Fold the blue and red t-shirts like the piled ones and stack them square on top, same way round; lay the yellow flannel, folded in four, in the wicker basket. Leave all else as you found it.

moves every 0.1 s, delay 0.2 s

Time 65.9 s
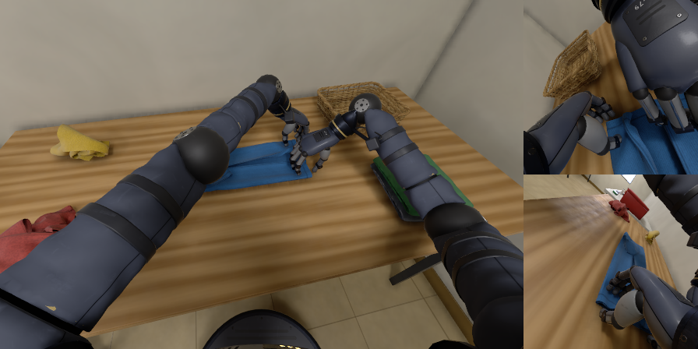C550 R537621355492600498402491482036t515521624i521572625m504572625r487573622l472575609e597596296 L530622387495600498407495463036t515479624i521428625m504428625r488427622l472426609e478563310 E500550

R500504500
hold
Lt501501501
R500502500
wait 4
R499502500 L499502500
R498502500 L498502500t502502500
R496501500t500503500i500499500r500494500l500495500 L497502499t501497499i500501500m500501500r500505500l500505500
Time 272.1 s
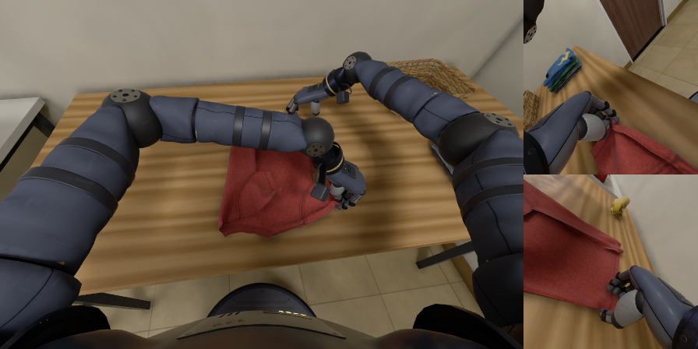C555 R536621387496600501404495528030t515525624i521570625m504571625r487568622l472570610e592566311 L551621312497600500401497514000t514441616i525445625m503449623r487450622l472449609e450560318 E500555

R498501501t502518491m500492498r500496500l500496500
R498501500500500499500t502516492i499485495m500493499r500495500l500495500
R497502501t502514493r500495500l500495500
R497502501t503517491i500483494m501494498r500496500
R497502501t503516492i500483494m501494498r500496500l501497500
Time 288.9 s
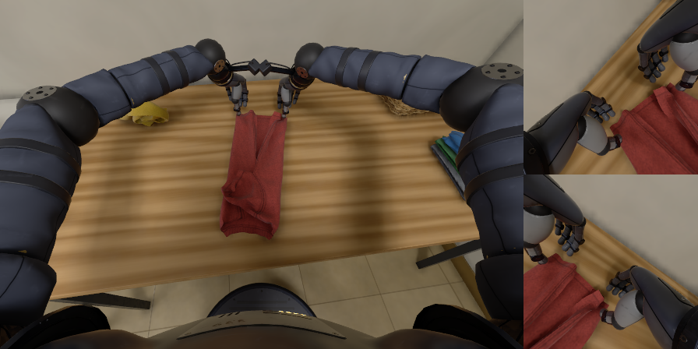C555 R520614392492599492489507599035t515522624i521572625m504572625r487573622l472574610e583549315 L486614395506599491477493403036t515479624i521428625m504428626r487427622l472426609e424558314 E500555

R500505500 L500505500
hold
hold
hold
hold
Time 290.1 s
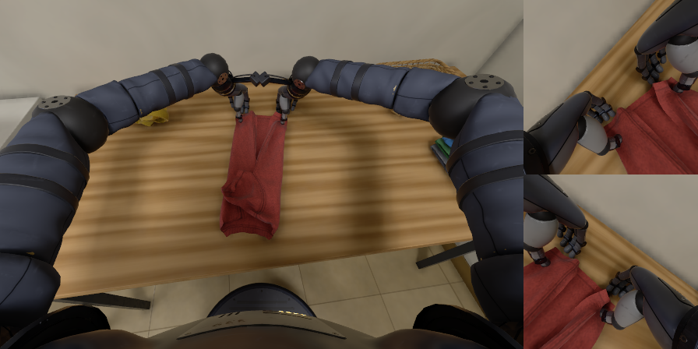C555 R520620393492599492489507599035t515522624i521572625m504572625r487573622l472574610e582553316 L486620395507599492477493403036t515479624i521428625m504428625r487427622l472426609e425561314 E500555

R500501499m500501500 Lm500499500
R500502499 L500503499
R500502500
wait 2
R500501499 Lm499500501
R500501497 L500503497
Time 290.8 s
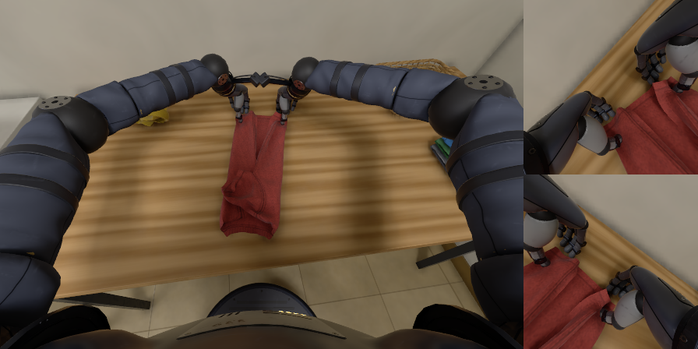C555 R520620393492599492489507599035t515522624i521572625m504572625r487573622l472574610e582553316 L486620395506599492477494403036t515479624i521428625m504428625r487427622l472426609e425561314 E500555

R500502497t501503500i500498500r500495500l501495500 L499503496t500495499i500503499r500505500l500505500
R500502497t501513498i500493499m500497500 L499503496t501481496i499510498m501504499
R500502497500500500500t502523494i499488497m500494498r500495500 L499503496t503468490i499517496m501508498
R500502497t504534487i499482495m500489497r500497500l500497500 L499503496500500500500t504464485i499520494m501512497r500503500l500503500
R501501497t504531485i499482494m501488497r500496500l500497500 L498502497t503474487i500516494m500511497r500504500l500504500
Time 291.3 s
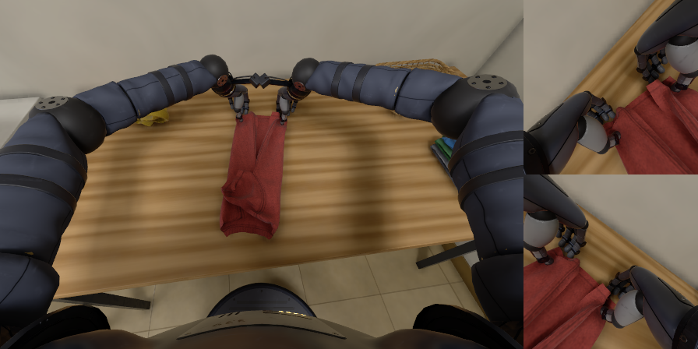C555 R520620392492599493489506599026t515529623i521568625m504572625r487568622l473570610e583553316 L486621394506599492477494403021t516468622i521434624m504429624r487432622l472430609e424561314 E500555

R501500497t502519490i500487496m501491498r500496500l500496500 L499501497t502484493i500513496r500506500l500506500
R500501497501500500500t503515492i500484495m500493499r500495500l500495500 L499501497t502483492i500516495m500506499r500506500l500506500
R500501497t502511495i500484495r500495500l500495500 L500501497501500499500t501486493i499516495m500504500r500505500l501505500
R500501497t503513494i499483494m500494499r500495500l500495500 L500501497t502483491i499518494m500505500r500505500l501504500
R500501498t502512495i499484494r500495500l500496500 L499502497500500500500t501486494i499516495l500504500
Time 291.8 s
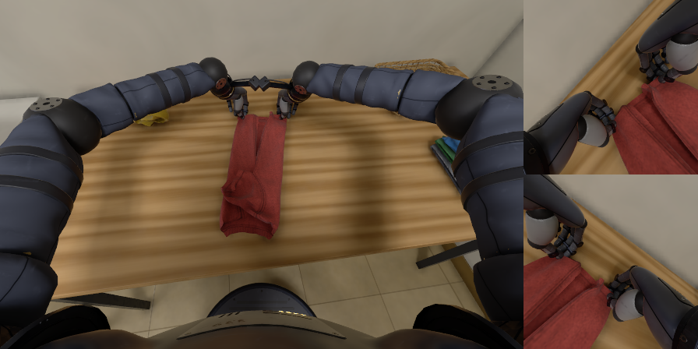C555 R520621390492600494489505599000t516552616i521560624m504559622r487562622l473564610e584553315 L485621393506600493477494403000t518452618i522440624m504441622r487439622l472437609e422562313 E500555

R500502498t503515493i498483493m500493498l500496500 L499502498t502481490i499519493m500505499r500503500
Rt502514493m500493498r500497500 Lt501481491i498519493r500503500l500503500
R500502499t502510495i499484494m500494498l500497500 L500503499t500486493i498517494r500503500l500503500
Rt502507497i500486495m501495498r500498500 Lt499490496i498514495m500501500
Rt504515491i500480492m501492497 L500503500t500486493i498517494m500503500r500502500l500502500
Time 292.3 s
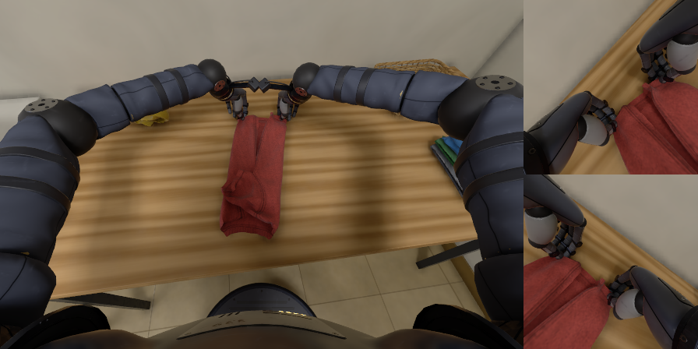C555 R520621389492600494489505599000t515553617i520560625m504558624r487556622l472558610e585553315 L485621392507600493477495403000t518452620i522440625m504445622r487444622l472442609e421562313 E500555

R500503500t503516491
Rt504519489i498479491m500491496r500499500 Lt502476487i497522491m501506498
Ri497480491m500491496l500499500 Lt502474484i498524489m501506497r500501500l500501500
Rt505520488i499479491m501490496r500499500 L500502500t504473484i500525489r500501500
R500503500r500499500l500498500 Ll500501500
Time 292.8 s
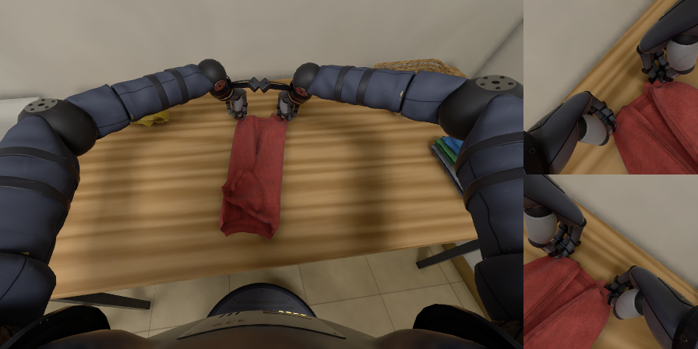C555 R520621389492600494489505599000t513553617i518558625m503558624r487554622l472556610e585553315 L485621392507600493477495403000t515453620i516440625m504447623r487447622l472445609e421562313 E500555

Ri501478490r500499500 Lm500504498r500501500l500501500
Li499524490r500502500l500502500
Rm501488495r500499500 Lm500502500
Lt501477485
Lt501476485i497525489m500502500r500501500
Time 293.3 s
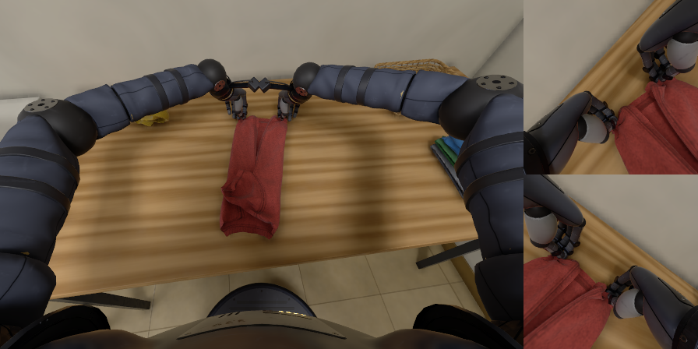C555 R520621389493600494489505599000t514554617i520558626m504558625r487553622l472554610e585553315 L485621392507600493477495403000t519449619i522443626m505452620r487449622l472447609e421562313 E500555

L501503500r500501500l501501500
Lt502475485
Li497526488m500502499r500501500l500502500
Lr500501500
Ri499477489
L500503501t503475484
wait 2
Rt504519488
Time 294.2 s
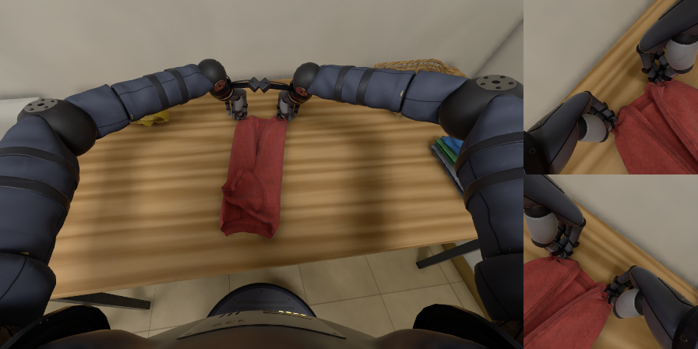C555 R520621389492600494489505599000t515555617i522558626m504557624r487552622l472554610e585553315 L485621392507600493477495403000t517447620i521442627m504454620r487451622l472450609e421562313 E500555

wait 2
R499499499500500501500 L500499500500500499500
R500494498500500502500r500499500l500499500 L500494499
R500487498501500503500 L499487498501500497500
R501482497502499504500 L499482496501501496500r500501500
R500481496502499504500 L499481496501501496500
R500482497502499503500 L500482496501501497500
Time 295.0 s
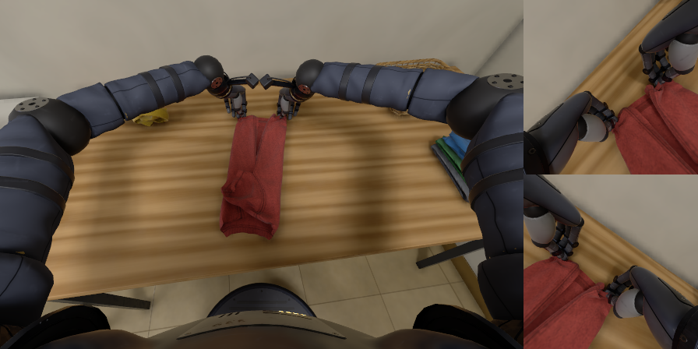C555 R520617388489599495488504599000t516555617i522558626m504556624r487552622l472554610e587552314 L485617390510599494477497403000t517447619i521442627m504454620r487451622l472450609e419561312 E500555

R500486498501500503500 L499486497501501497500
R500491498501500502500 L500490498
R501495499 L499494499
L500498500
hold
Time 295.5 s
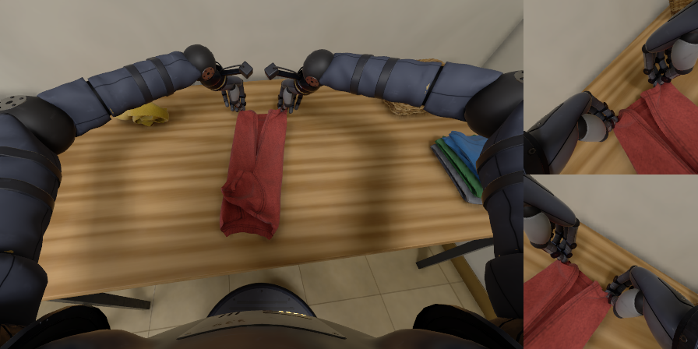C555 R520610387484599498487500599000t515555617i522558626m504556624r487551622l472553610e592549312 L485610389515599495475499403000t517447619i521442627m504454620r487452622l472450609e414559311 E500555

hold
hold
hold
R499494496 L500494496501500499500
R499487492501499501500 L500487492502500499500
R499480488503499501500e511487494 L499481488503501499500
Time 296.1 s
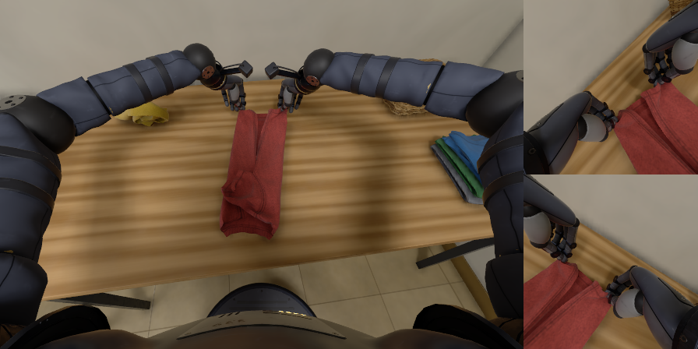C555 R520610387484599498487500599000t515555617i522558626m504556624r487551622l472553610e592549312 L485609389515599495475499403000t517447619i521442627m504454620r487452622l472450609e414559311 E500555

R499477485503499501500 L499478484503501498500
R499477483502499501500 L498477483502501498500e485488493
R499479482502499501500 L498478482502501499500
R499481481503499501500 L499481481502500499500
R499483480 L499484479502500498500
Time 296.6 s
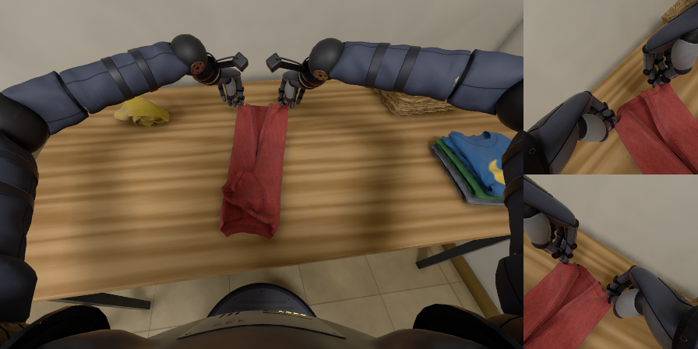C555 R519599380482598502486496599000t515555617i522558626m504556624r487551622l472553610e598544309 L485599382518598500474505404000t517447619i521442627m504454620r487452622l472450609e408555308 E500555

R499484479502500501500m500490495 L499485479502500498500
R498486478503499501500 L498486477502501499500
R499487476502499501500 L498487476502501499500
R499487475502500501500i497477490 L498488475502500499500
R499489473502500501500e508492492 L498489473502500499500e487494488
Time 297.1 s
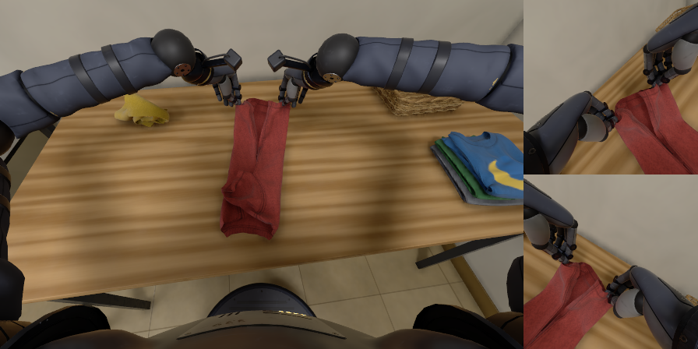C555 R519591368481598507484490598000t515555617i522558625m503555624r487551622l472553610e604540305 L484591370520598505474510404000t517447619i521442627m504454620r487452622l472450609e400552303 E500555

R498492473502500501500e508492492 L498491474502500499500e487494489
R499494478t504519489m502492497r500499500 L499494478501500499500e489496491
R499496485501500500500i496478490l500499500 L499496485501500499500
R500498493t504519488m501491496 L499499492
R500500498i496476489r500499500
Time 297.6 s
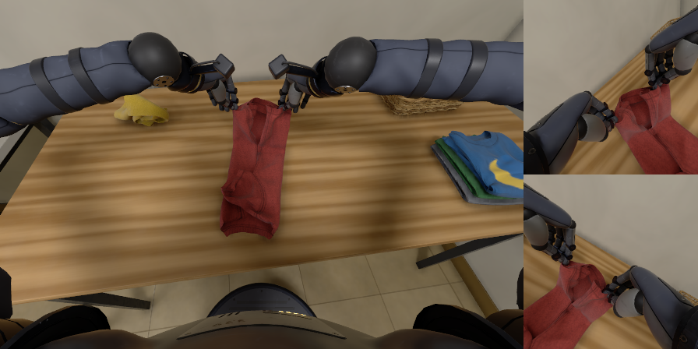C555 R518585356479597510485486598000t516556617i524556626m504554624r487551622l472553610e609536301 L483585358522597508474514404000t516446619i521442627m504454620r487452622l472450609e393549297 E500555

Rt505519487l500499500 L501500500
hold
hold
Rm502490495
R499500499
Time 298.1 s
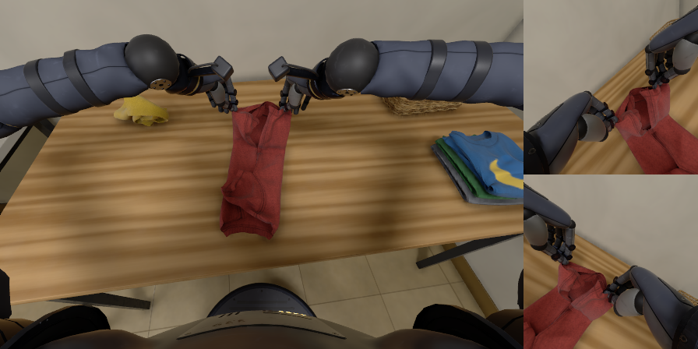C555 R518585355479597511485486598000t515556617i522557626m503554624r487550622l472552610e609536301 L483585356522597509474514404000t516446619i521442627m504454620r487452622l472450609e392549296 E500555

hold
hold
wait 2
B499500500
B491500500
B476500500
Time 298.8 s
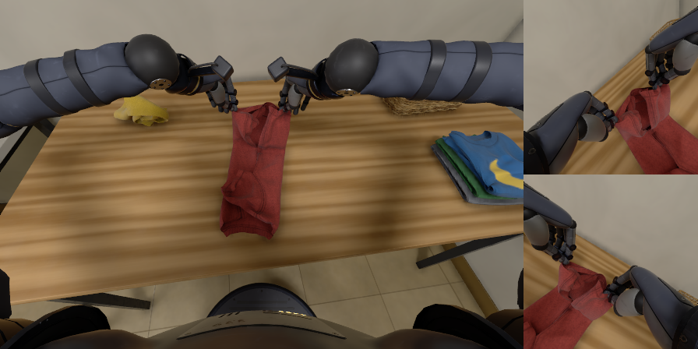C555 R518585354479597511485486598000t515556617i523557626m504554624r487550622l472552610e609536301 L483585356522597509474514404000t516446619i521442627m504454620r487452622l472450609e392549296 E500555

B461500500
B451500500
B449500500
B455500500
B467500500
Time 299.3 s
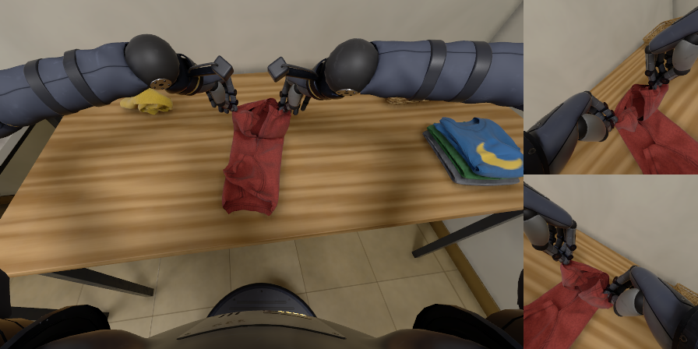C555 R518585354479597510485486598000t515556617i523557626m504554624r487550622l472552610e609536304 L483585357522597508474514404000t516446619i521442627m504454620r487452622l472450609e392549300 E500555

B484500500
hold
hold
hold
hold
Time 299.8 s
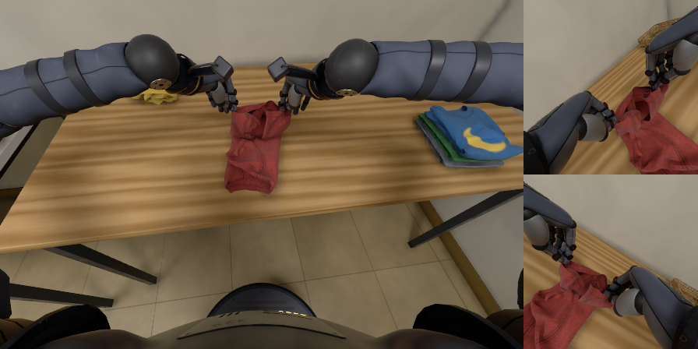C555 R518585354479597511485486598000t515556617i523557626m504554624r487550622l472552610e609536301 L483585356522597509474514404000t516446619i521442627m504454620r487452622l472450609e392549296 E500555

hold
hold
hold
hold
hold
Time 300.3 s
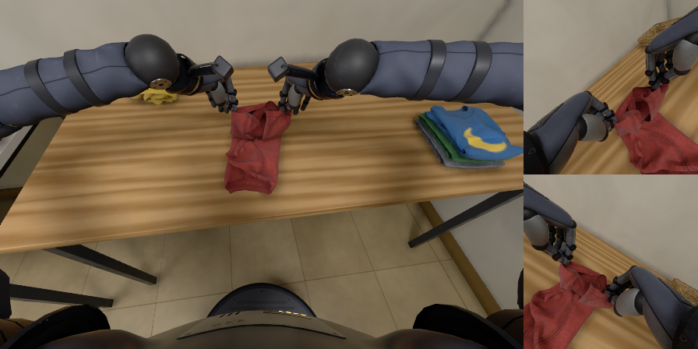C555 R518585354479597511485486598000t515556617i523557626m504554624r487550622l472552610e609536301 L483585356522597509474514404000t516446619i521442627m504454620r487452622l472450609e392549296 E500555

hold
hold
hold
R499500494501500500500 L499500494501500500500
R498501487502500500500 L497501487502500500500
R497502480503500501500 L496502480503500499500
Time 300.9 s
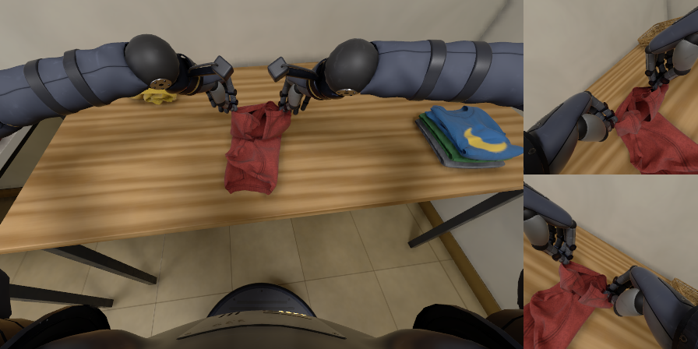C555 R518585354479597511485486598000t515556617i523557626m504554624r487550622l472552610e609536301 L483585356522597509474514404000t516446619i521442627m504454620r487452622l472450609e392549296 E500555

R497503476503500501500 L495503477503500499500
R497505476504500501500 L495505476503500499500
R497507478504500500500t505520487 L496507477503501499500
R497509479503500500500e500502501 L496508479503501499500
R497509480503500500500 L496509480503500499500
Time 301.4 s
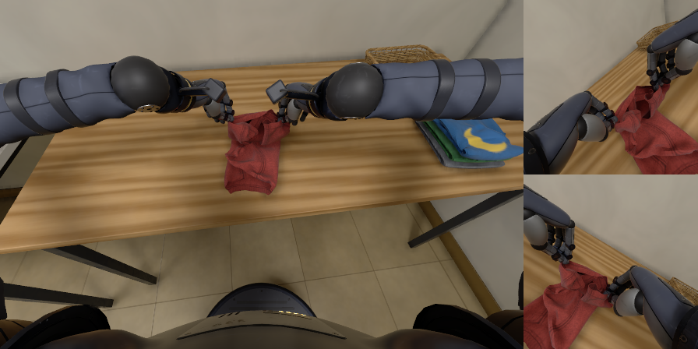C555 R516586345478596516485480597000t515556617i523557626m504554624r487550622l472552610e611538300 L481587347523596514475520405000t516446619i521442627m504454620r487452622l472450609e387551291 E500555

R498511481503500501500 L497512481
R499515482502500501500 L498514482502500500500
R499519483502500500500 L499518483503500500500e495508493
R498521484502500500500 L498520484503500499500
R498521486502500500500 L498521486502500499500
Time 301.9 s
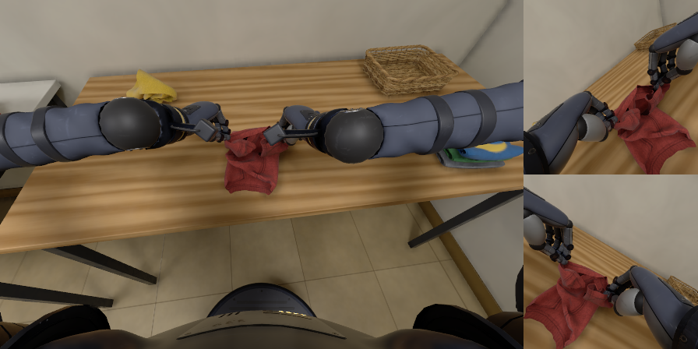C555 R515592334477595521486475596000t515557617i523557626m504554624r487550622l472552610e611542301 L480592336525595518474525407000t516446619i522442627m504454620r487452622l472450609e382556286 E500555

R499521488502500500500 L498522487502500499500
R499521490503500500500e496516505 L499522490502500499500
R499522491503500501500e495516504 L499522491502501499500e499508495
R499523492503500501500e496518503 L499522492503500499500e498514493
R500523493503500500500 L499522494503500500500
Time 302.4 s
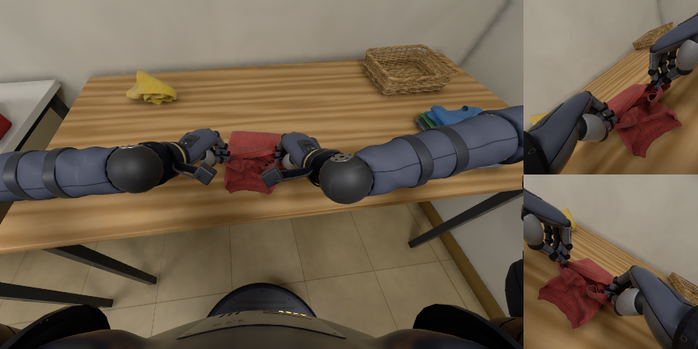C555 R515603327477594526485470594000t515557617i523557626m504554624r487550622l472552610e608551303 L479604329526594523475530408000t516446619i522442627m504454620r487452622l472450609e380562282 E500555

R500518496502500500500 L499518496502500500500
R500513498501500500500 L499514497
R500507499501500500500 L500507499501500499500
hold
hold
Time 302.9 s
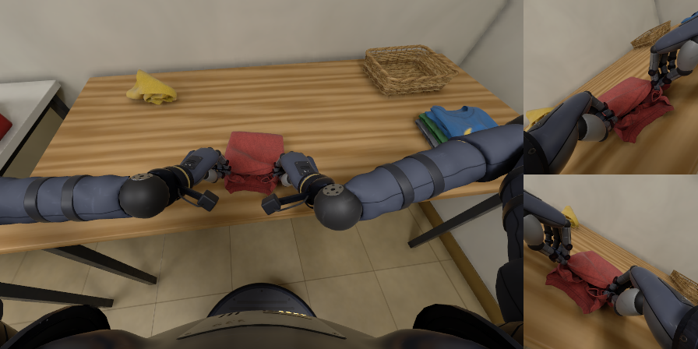C555 R514614325476592530486466593000t515557617i523557626m504554624r487550622l472552610e607559304 L478614326527593527475533409000t516446619i522442627m504454620r487452622l472450609e379569279 E500555

hold
hold
R500500498497500500500 L499500498497500501500
R499501496494500500500 L499501496495500502500
R499501495493500499500 L499501495494500502500
R500501495494500499500 L500501495493500502500t504477485i498525489m500501500
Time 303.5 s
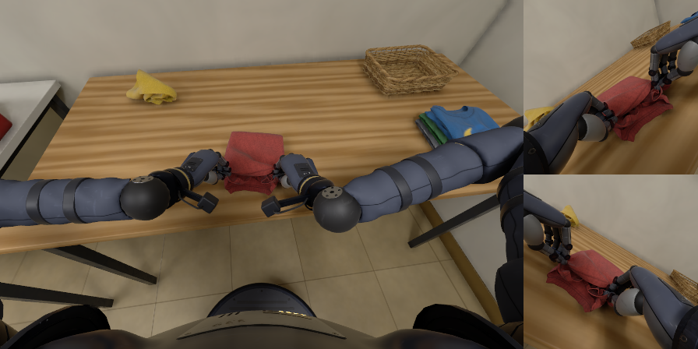C555 R514615324476593529486467593000t515557617i523557626m504554624r487550622l472552610e607560304 L478615326527593526475532409000t516446619i522442627m504454620r487452622l472450609e379569278 E500555

R500500496496500499500t504511494i497481492m501493497r500501500l500501500 L500500497495500502500t503485491i498522491m500499501r500498500l500498500
Rt501493503i498493497m500500499r500506500l500505500 Lt500503501i499510496m500492503r500493500l499494500
R500499500499500500500t500479507i499501499m500506501r500508500l500509500 Lt499518505i500500498m499488504r500490500l500490500
R500499500499500500500t500477507i498501499m500505501r500508500 Lt499519505m500489504l501494500
R500499500499500500500t501468508i498506499m500511501r500509500l500509500 L500499499499500500500t499521504i500495499m500489503r500491500l501492500
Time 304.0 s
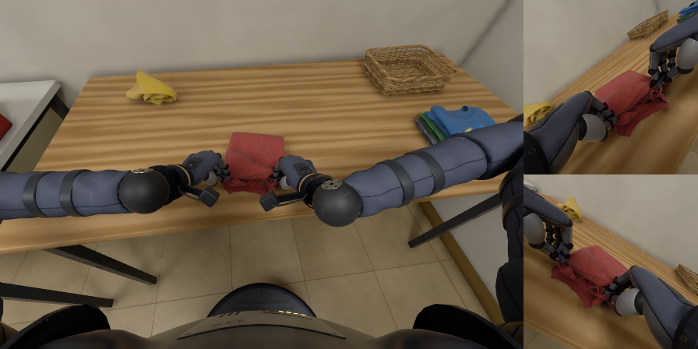C555 R514615322477595521485476596000t515556617i523557626m504554625r487551622l472553610e606558304 L478615324524596517474523406000t516447619i521442627m504453621r487450622l472448609e380567280 E500555

R500500499499500500500t500473505i498502499m500507500r500504500l500504500 Lt500509501i500496500r500495500
R500499497498500500500t500489501i500506500m500507500r500506500l501507500e499495501 L500498497498500501500t500507501i500493501m500493501r500493500l500492500
R500498495496500499500t500500499m500503500r500504500 L499498495496500501500t500503500i500496500m500495500r500496500l500495500
R500497493493500499500t500502499i501505500m500503500r500506500l500505500 L499497494494500502500t500505500i500495500m500494500r500495500l500494500
R501495493492500499500t500500499i500504500m500503500r500505500l500504500 L498496493492500502500t500503500i500498500m500497500l500497500
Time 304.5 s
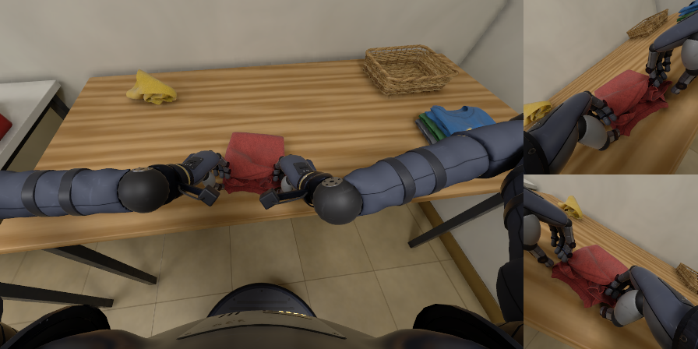C555 R514615321477596518485478597024t515524625i520563625m504564625r487562622l472565610e606557304 L478615323524596516474522406016t515469624i521438625m504438625r487437622l473436609e380567280 E500555

R502491496492500499500t500497500i500505500m500505500r500505500l500505500 L498491496492500502500t500506500i500495500m500495500r500495500l500495500
R503486501492499498500t500496500i500504500r500504500 L498485501492500503500t500504500
R505477507493499498500t500494500i500505500m500505500r500505500l500506499 L497477507493501503500t500507500i500493500m500494500r500494500l500494500
R507471512493499497500t500496500e509471492 L495472512493501504500t500503500i500497500m500497500r500497500l500497500
R508474515494499497500t500497500i500503500m500503500r500503500l500503500e510473491 L494474516495501503500t500504500i500496500m500496500r500496500l500496500
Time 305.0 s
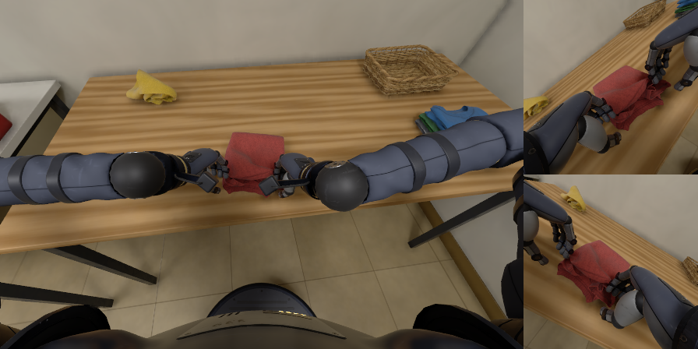C555 R515611318480598505484492598031t515524624i521570625m504570625r487570622l473572610e608551304 L477611321520598503474508404030t515476624i521431625m504431625r487430622l472428609e380562282 E500555

R509481518496499498500 L493480519496501503500l500498500e501482504
R510486522497499498500 L492486524496501503500
R511488528497499498500 L493489530497501502500
R513491535497499498500 L493491536498501502500
R514493541498499498500 L492493541498501502500
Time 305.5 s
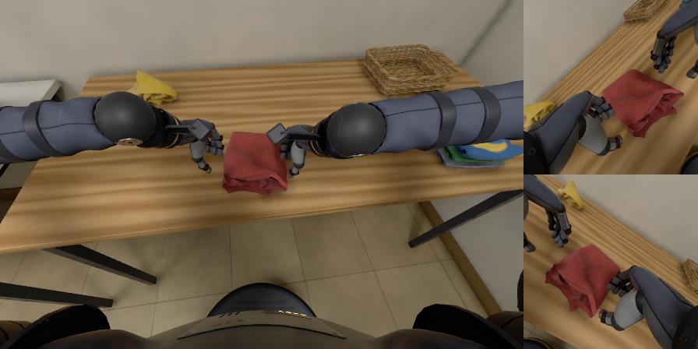C555 R520599327484599495483502598039t515520624i521574625m504574625r487575622l473577609e612540299 L473599330514599493472497404040t515480624i521426625m504426625r487425622l472423609e382552285 E500555

R515494546498499499500e501497499 L491494547499502502500
R516496547499499499500e499498501 L490495549
R513498540500499499500e497500503 L492497542500501501500
R509500529500499500500 L495499530
R505499515 L497500515
